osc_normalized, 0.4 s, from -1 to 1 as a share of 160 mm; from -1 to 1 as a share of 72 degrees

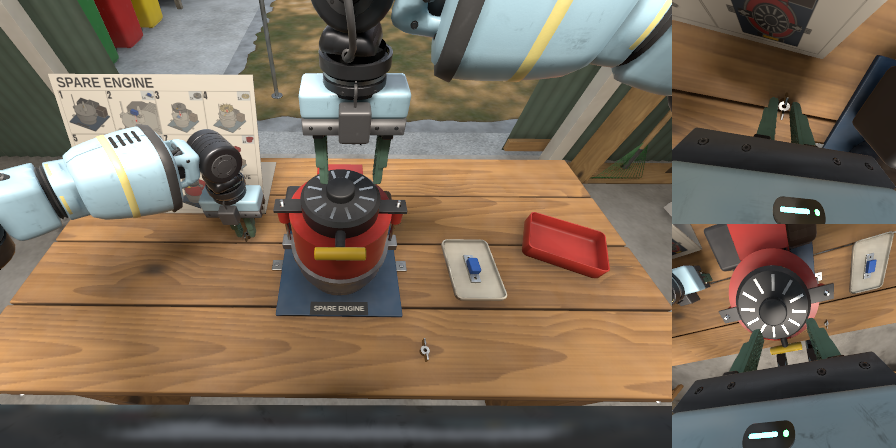R 476 -19 278, -1 -1 -100, -1 -100 1, 60. L 569 203 23, 0 -1 -100, -1 -100 1, 18. Base. Head 0 52. Camera 181 1 543, 62 0 -79, 0 -100 0

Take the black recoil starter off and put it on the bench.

[0.075, 0.066, -0.062, 0.000, 0.000, 0.000, -0.10, 0.000, 0.000, 0.000, 0.000, 0.000, 0.000, 0.67, 0.000, 0.000, 0.000, 0.000, 0.000]
